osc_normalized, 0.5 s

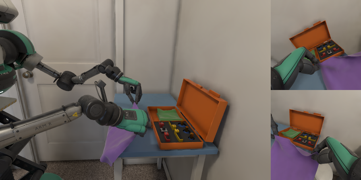R 655 -187 878, 19 49 -85, 98 -4 20, 0, tips 16 37 125, 24 49 125, 8 49 127, -10 43 56, -22 42 51. L 673 14 899, 20 -26 -95, -98 1 -21, 0, tips 14 -36 125, 23 -47 125, 7 -48 126, -10 -43 56, -22 -42 51. Base. Camera 581 -645 1175, 12 94 -31, 99 -12 3

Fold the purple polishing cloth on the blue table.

[0.073, -0.001, -0.013, 0.000, 0.000, 0.000, 1.00, 0.000, 0.000, 0.000, 0.000, 0.000, 0.000, 0.000, 0.000, 0.000, 0.000, 0.000, 0.000, 0.000, 0.000, 0.000, 0.074, -0.003, -0.018, 0.000, 0.000, 0.000, 1.00, 0.000, 0.000, 0.000, 0.000, 0.000, 0.000, 0.000, 0.000, 0.000, 0.000, 0.000, 0.000, 0.000, 0.000, 0.000, 0.000, 0.000, 0.000]
